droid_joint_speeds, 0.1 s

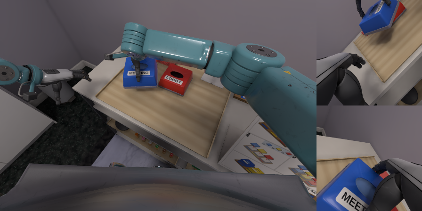R joints 82 -4 -85 73 38 -81 77, 545 99 166, 3 2 -100, 100 5 3, 96, tips 16 -22 117, 22 115 119, 5 116 120. L joints 18 76 -23 111 80 -49 -10, 439 366 123, 0 0 -100, -84 55 0, 96, tips 13 27 114, 21 -122 114, 4 -122 115. Torso joints 346. Base. Camera 122 3 565, 51 2 -86, 4 -100 0

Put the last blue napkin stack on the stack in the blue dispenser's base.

[0.13, 0.01, -0.19, -0.01, 0.16, 0.10, 0.12, 0.00, 0.000, 0.000, 0.000, 0.000, 0.000, 0.000, 0.000, 0.000, 0.000, -0.01, -0.01, 0.00, -0.01, 0.00, 0.01, -0.01, 0.00, 0.000, 0.000, 0.000, 0.000, 0.000, 0.000, 0.000, 0.000, 0.000, 0.005, 0.000, 0.000, 0.00]
